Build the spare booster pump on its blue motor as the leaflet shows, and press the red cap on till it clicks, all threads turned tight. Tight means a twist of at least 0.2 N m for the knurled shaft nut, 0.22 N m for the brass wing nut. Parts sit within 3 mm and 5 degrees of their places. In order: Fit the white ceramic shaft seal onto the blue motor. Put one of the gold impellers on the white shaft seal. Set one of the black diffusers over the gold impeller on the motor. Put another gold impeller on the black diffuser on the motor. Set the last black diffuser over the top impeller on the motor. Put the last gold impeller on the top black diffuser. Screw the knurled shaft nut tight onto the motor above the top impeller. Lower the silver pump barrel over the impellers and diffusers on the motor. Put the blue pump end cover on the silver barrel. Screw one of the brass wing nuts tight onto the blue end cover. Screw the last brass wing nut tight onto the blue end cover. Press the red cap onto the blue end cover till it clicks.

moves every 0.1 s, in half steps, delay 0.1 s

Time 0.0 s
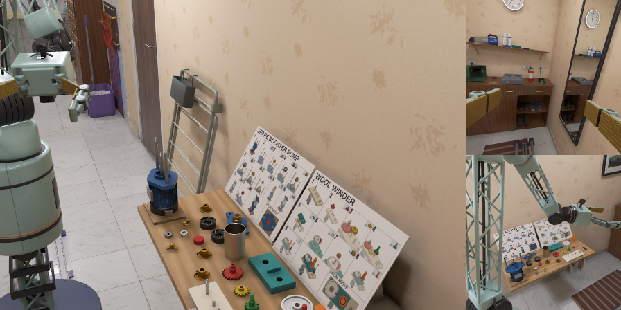C524 R395582473512521403401501488176e336469605

hold
B500499501
B500496502
B500492504
B500487506
B500483508
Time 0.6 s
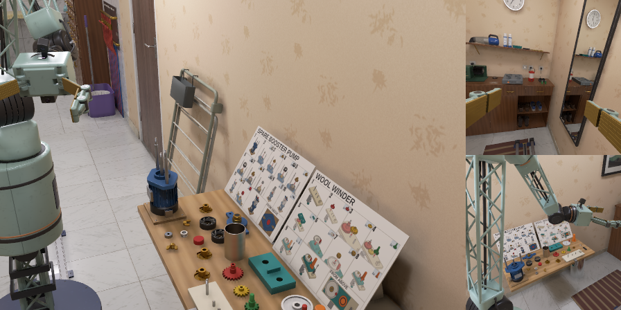C524 R397582472513521403401501487176e338469602

B500478510
B500474512
B499470515
B499467517
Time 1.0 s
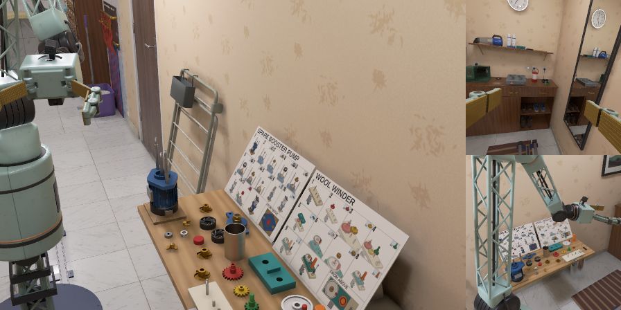C524 R408582465516521404401501484176e343469594

B499463518
B497459519
B496455521
B496451523
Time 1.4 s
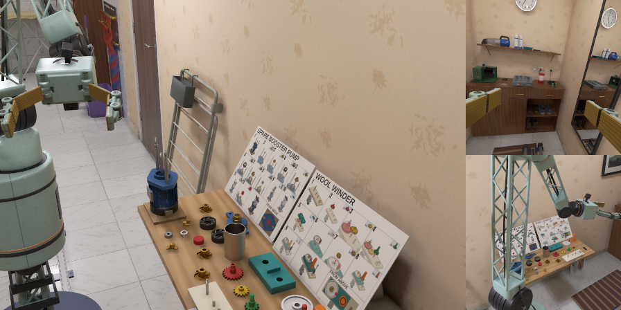C524 R421582456521521405402501479176e351469580

B495448525
B494444526
B492441528
B490439529
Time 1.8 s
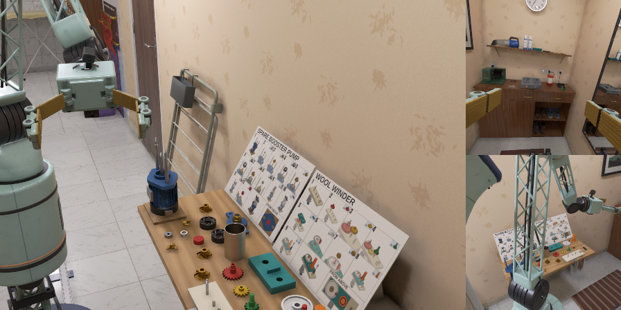C524 R441582444528521406404501472176e363469561

B489437529
B487434530
B484432532
B482431533
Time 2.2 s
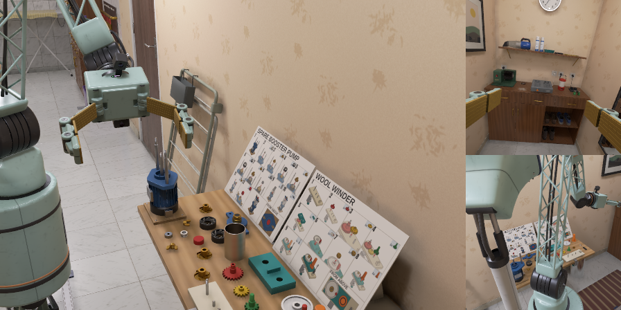C524 R464582430536521409407501463176e376469539

B481430533
B479429533
B476428534
B474428535
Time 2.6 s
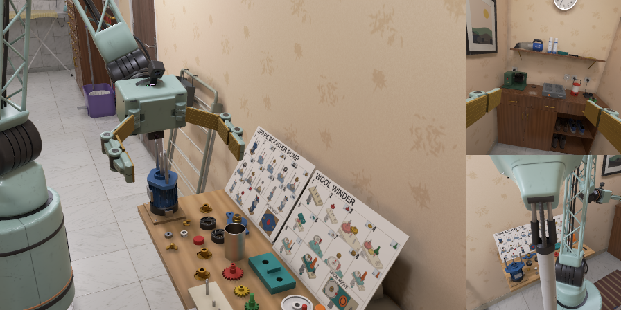C524 R492582413546521414412501453176e390469514

B472428535
B471429534
B469430534
B467432534
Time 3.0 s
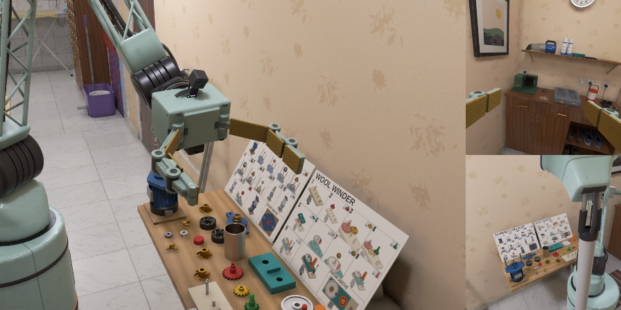C524 R517582399555521419417501444176e404469489

B466434534
B465436533
B464438532
B464440532
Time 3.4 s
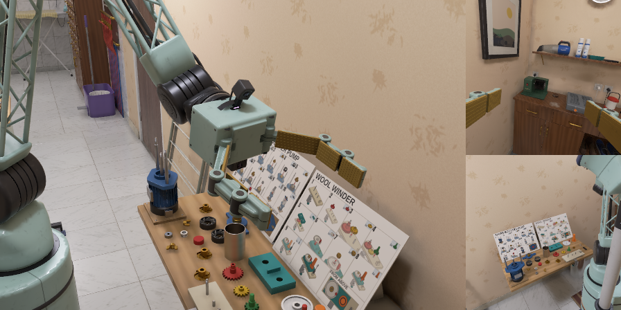C524 R535582387561521424422501437176e417469464

B463443531
B463446530
B464449529
B464452528
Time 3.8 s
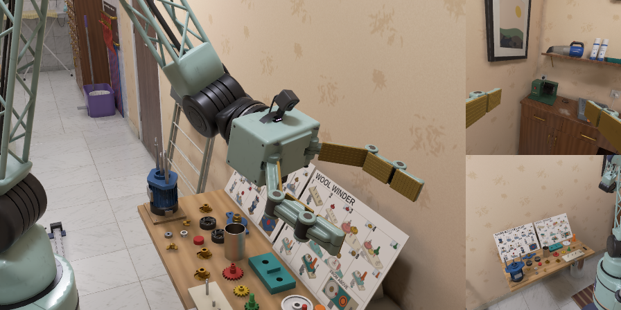C524 R553582376568521430428501430176e428469442

B465455526
B466458525
B468462523
B470466522
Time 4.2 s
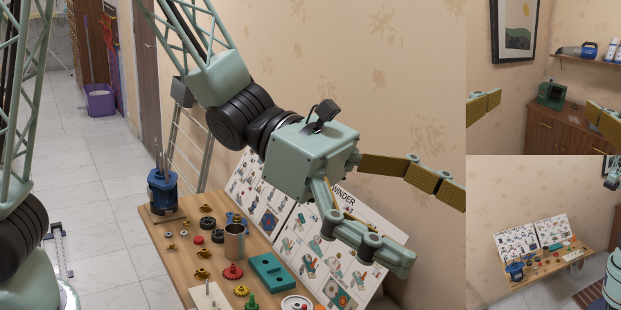C524 R568582368573521436434501425176e437469425

B472469520
B473472519
B475475517
B479478515
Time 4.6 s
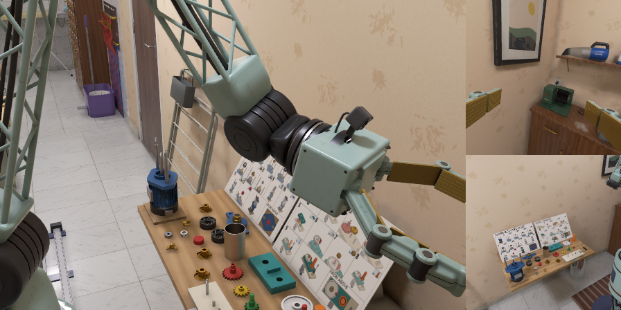C524 R578582362577521440439501421176e443469412

B482481512
B484485511
B486488509
B490490507
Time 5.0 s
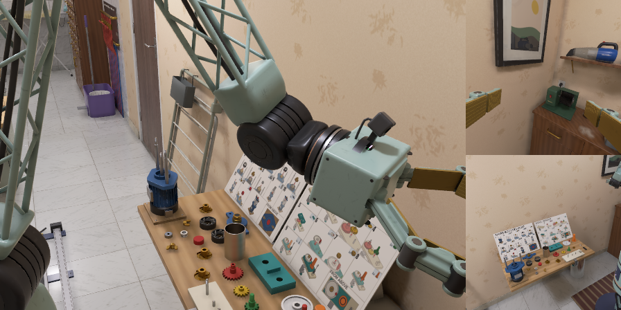C524 R583582359579521443442501419176e447469404

B493493504
B496497502
hold
hold
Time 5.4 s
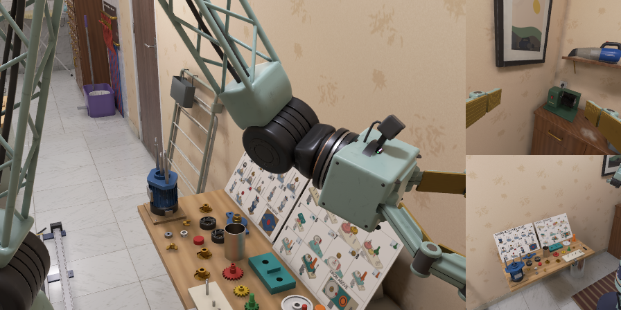C524 R585582358580521444443501418176e448469402

hold
hold
hold
R491514514500506500500
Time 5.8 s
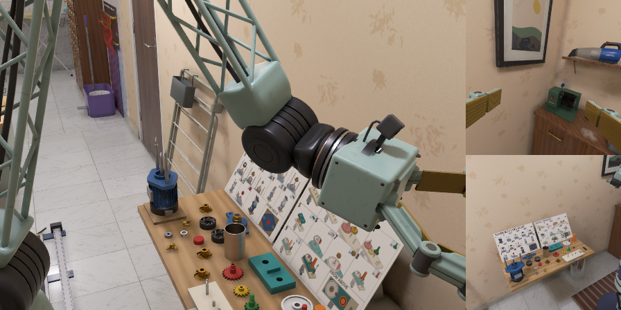C524 R585582358580521444443501418176e448469402

R483528532502514501460
R477538549501522503460
R470538554501528503460
R468540562501530503460
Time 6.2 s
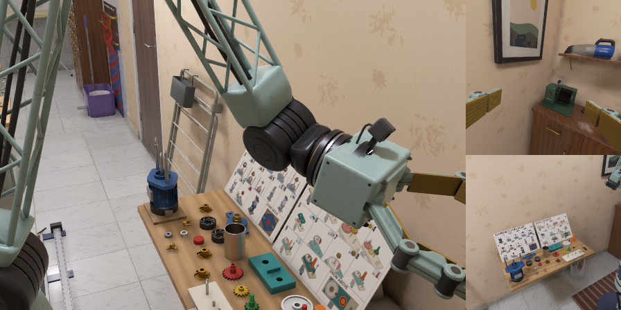C524 R581588365573523436434502425165e455471410

R465542568503534504460
R459544571503536504460
R455546580503540504460
R452550586503542504460
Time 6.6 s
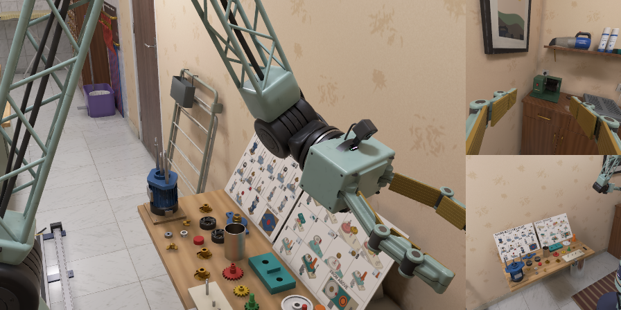C524 R573597380556525421418502442107e467477426

R452552590505544504460
R451552589505546504460
R450552591505546504500
R450552591505546503500
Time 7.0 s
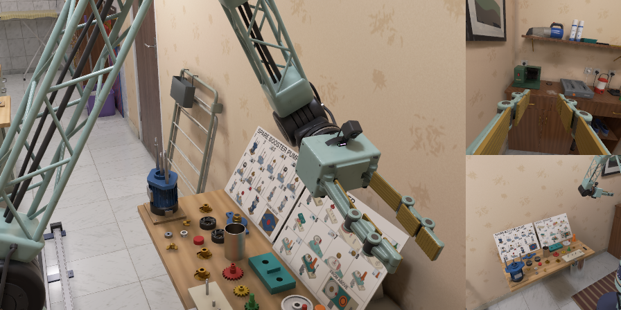C524 R562607399530529409405502469049e480488444

R448552590505544503500
R450552591505544503500
R450552591505546503500
R450552591506546501500
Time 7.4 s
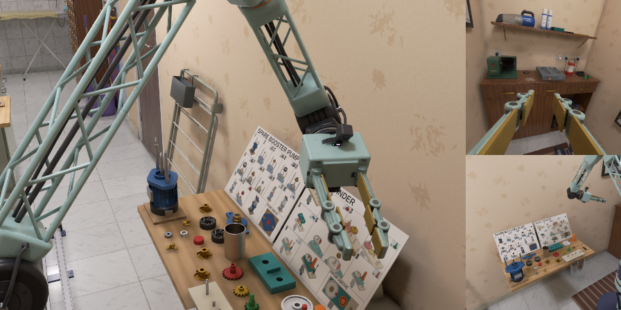C524 R550619421497533406400501503045e490500458

R449552589504546500500
R449552589504546500500
R450552591506546501500
R450552591506546501500
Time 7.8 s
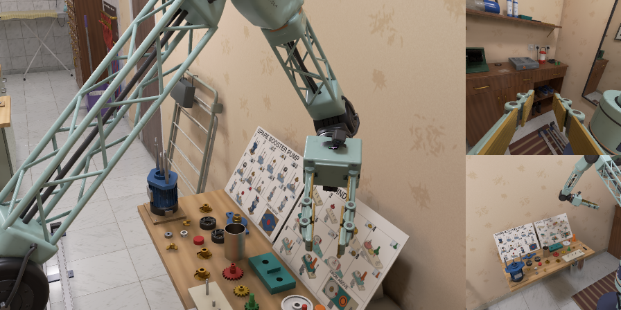C524 R540630440470537412406502533045e500513468

R450552591507546499500
R451552589507546499500
R449550589507548499500
R450552591505548498500
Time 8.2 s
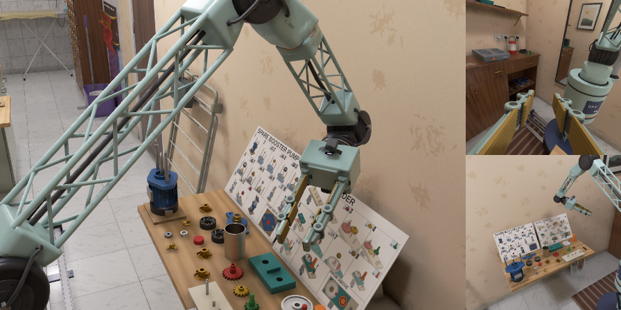C524 R530640457449540424418502557045e508523474

R450552591505548498500
R450550591506548496500
R450550591508548497500
R449550593508548497500
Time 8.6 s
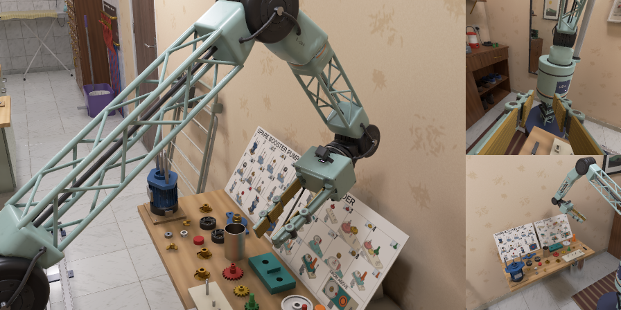C524 R518652479427543447442502581045e513531477

R452550592507548495500
R452550592507550495500
R452550592507550495500
R453550593505548494500
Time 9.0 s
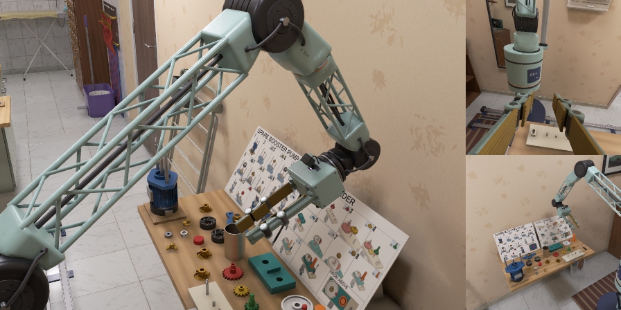C524 R509661497417546469466502594045e515534478

R451548594505548494500
R453550593505550494500
R453550593506550492500
R453548593504548491500
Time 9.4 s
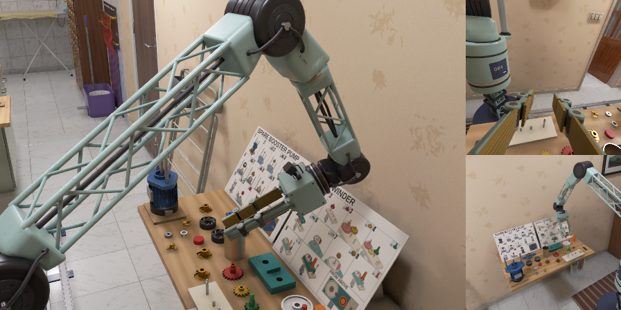C524 R497674519413550499500502600045e515535480

R453548593503548490500
R456550592502548492500
R454548591502548492500
R453548593502548492500
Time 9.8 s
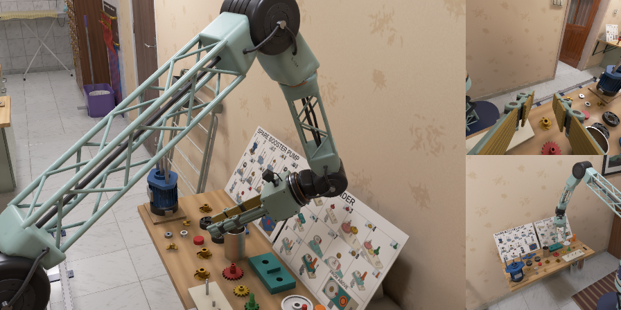C524 R488683536418553521526502596045e511535484

R454548591502548492500
R454548591500548491500
R454548591500548491500
R452548590500546491500
